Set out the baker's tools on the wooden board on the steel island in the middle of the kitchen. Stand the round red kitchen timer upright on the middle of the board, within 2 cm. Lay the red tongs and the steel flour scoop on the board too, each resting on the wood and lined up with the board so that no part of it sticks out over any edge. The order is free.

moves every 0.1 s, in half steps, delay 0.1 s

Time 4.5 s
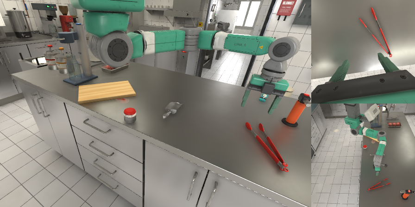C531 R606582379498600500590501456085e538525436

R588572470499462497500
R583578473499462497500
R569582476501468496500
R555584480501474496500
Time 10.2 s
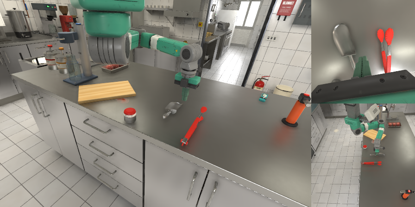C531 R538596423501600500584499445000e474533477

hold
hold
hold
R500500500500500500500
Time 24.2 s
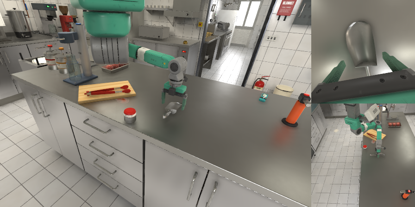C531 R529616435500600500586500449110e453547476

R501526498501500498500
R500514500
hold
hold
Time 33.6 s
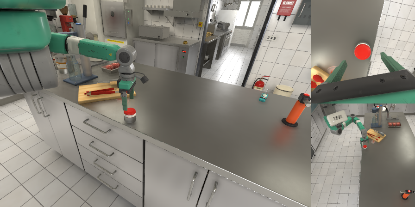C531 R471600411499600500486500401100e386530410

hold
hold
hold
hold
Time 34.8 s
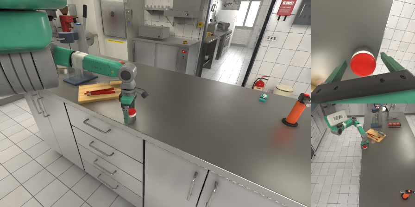C531 R472619412500600499486499401100e387541410

R498516499e504500501
Re502496501
hold
hold
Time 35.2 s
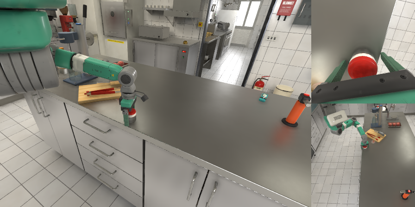C531 R472622412500600500486500401100e388542410

R500500500500500500460
R500500500500500500460
R500500500500500500460
R500500500500500500460
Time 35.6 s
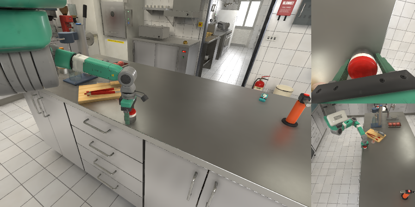C531 R472622412500600500486500401063e388542410

R500500500500500500490
R500500500500500500490
R500496500500500500490
R500476500
R499452502
R495426509500502500500
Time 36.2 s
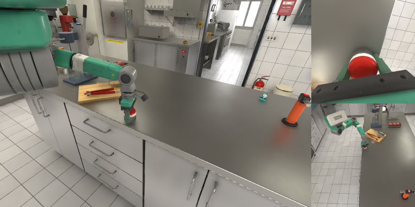C531 R472621411500600500486500401061e387542410

R490408518500506500500
R477410539500516500500
R462426559500528500500
R448452575499534502500
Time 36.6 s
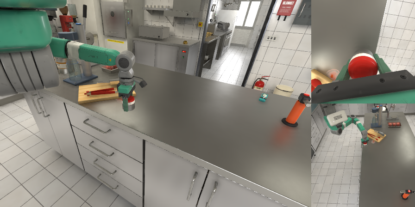C531 R469604416500600500481500402061e384532408

R445474585499536502500
R443488589500536500500
R441494590502538501500e480486485
R441498590502538501500e485488489
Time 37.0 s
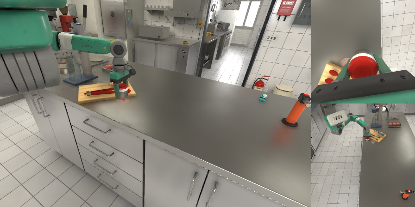C531 R458597433500600499456499410061e377528404

R441500590503536499500e492496493
R440500592503536499500
R441500590502538501500
R440498592502538501500
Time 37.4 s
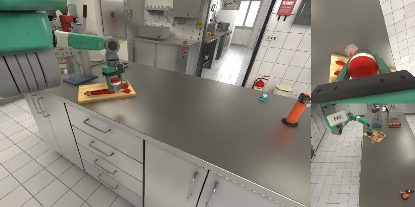C531 R444597454500600500431500427061e375527403

R443500591502538501500e515500511
R443502591502538501500
R443502591502536501500
R445508585502532501500
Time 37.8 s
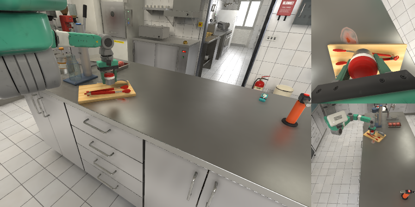C531 R433597470500600499416500446061e377528404

R449514578502524501500
R465522556502514501500e530512518
R481526532
R491522514
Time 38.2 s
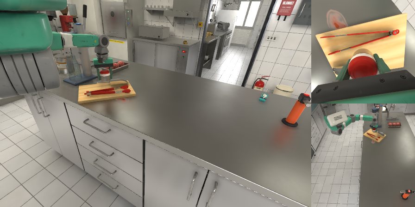C531 R422599486501600499408501462061e384531409

R499514504
R502506501
hold
hold
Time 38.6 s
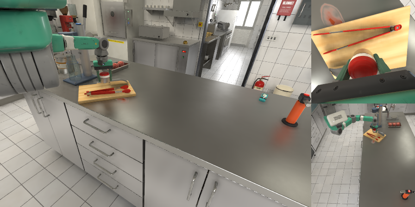C531 R421603487500600500407500462061e385533409

hold
R500522500
R500546500
R500556500
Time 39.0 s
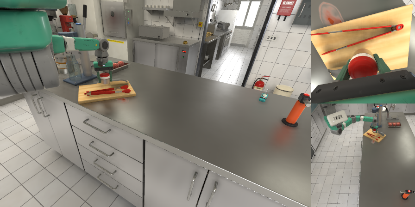C531 R421606487500600500407500462061e385534409

R499552502
R499540502
R500526500e504508501
R499510502
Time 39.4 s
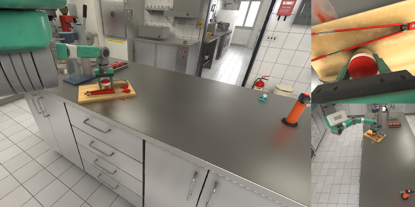C531 R421616487500600500407500462061e387540410

hold
hold
R500500500500502500540
R500500500500502500540
R500500500500500500540
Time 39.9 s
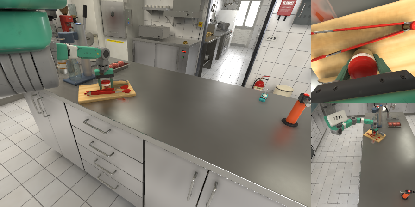C531 R421617488500600500407500463072e388540410

R500500500500500500528
hold
hold
R500496500
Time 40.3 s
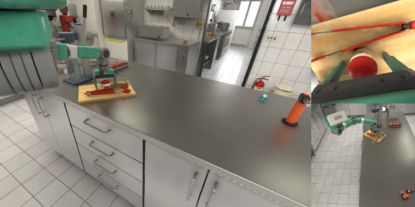C531 R421617488500600500407500463110e388540410

R500478500
R500452500
R500422500
R500404500e490446499
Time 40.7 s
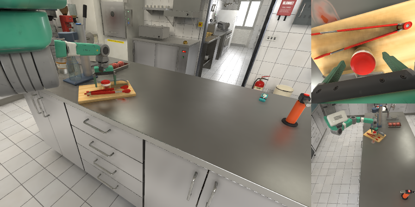C531 R421610488500600500407500463110e387538410

R500396500e490440499
R500396500e495444496
R500412500e502456501
R500432500e504466501
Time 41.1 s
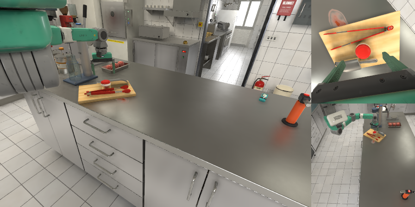C531 R421589487500600500407500463110e384527409

R500460500
R500478500
hold
hold
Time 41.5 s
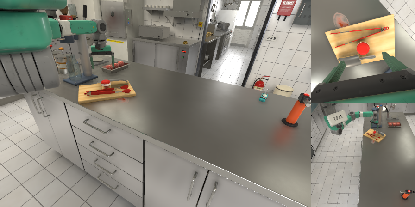C531 R421581487500600500407500463110e385522409

hold
hold
hold
hold
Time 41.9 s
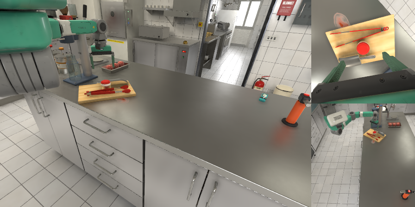C531 R421581487500600500407500463110e385522409

hold
hold
hold
hold
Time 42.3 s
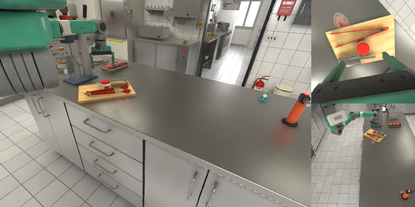C531 R421581487500600500407500463110e385522409

done
